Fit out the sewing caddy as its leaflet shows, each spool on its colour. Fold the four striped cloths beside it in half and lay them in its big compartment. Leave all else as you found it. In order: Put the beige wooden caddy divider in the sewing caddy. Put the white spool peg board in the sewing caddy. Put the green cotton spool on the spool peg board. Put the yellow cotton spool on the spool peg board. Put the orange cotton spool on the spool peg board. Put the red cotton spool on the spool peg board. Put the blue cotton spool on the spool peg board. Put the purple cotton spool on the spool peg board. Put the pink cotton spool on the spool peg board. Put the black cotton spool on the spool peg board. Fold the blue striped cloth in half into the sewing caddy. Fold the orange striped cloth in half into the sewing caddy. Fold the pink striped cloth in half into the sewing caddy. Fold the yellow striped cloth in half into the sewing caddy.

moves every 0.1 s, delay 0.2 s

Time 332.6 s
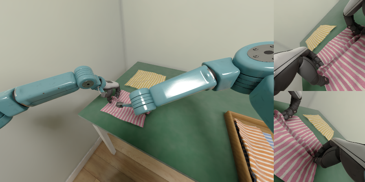C542 R511601322500600501536499593000t518540623i522555624m505551621e570526297 L468598344500600500449501414036t513492625i521442625m504442625e395553282 E500542

hold
hold
hold
Lt502484500
Lt501486501
Lt501485500
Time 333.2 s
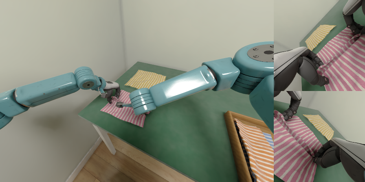C542 R511601322500600501536499593000t518540624i522555624m506551621e570526297 L468598343500600500449501414035t513492625i521442625m504442625e395553282 E500542

Lt501486499
Lt502485499
Lt502487499
Lt502487498
Lt502487497
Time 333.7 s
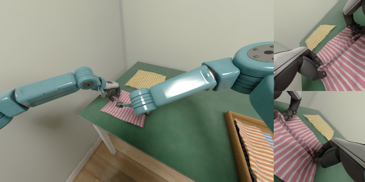C542 R511601322500600501536499593000t518540624i522555624m506551621e570526297 L468598343500600500449501414012t515468624i521442625m504442625e395553282 E500542

Lt502488497
hold
hold
hold
Li500506499m500508496
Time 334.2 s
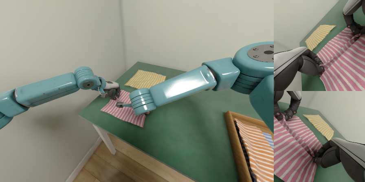C542 R511601322500600501536499593000t518540624i522555624m506551621e570526297 L468598343500600500449501414000t517454622i521440626m504442625e395553282 E500542

Li500511496m500510495
Lm500510495
Li499511496m501507495
hold
Li498510496m501504496
Lm500504496
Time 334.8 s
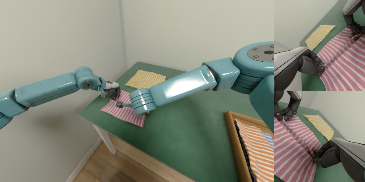C542 R511601322500600501536499593000t518540624i522555624m506551621e570526297 L468598343500600500449501414000t518456623i522443625m505451620e395553282 E500542

hold
hold
hold
R501499499 L499498500
R501497500 L499494500
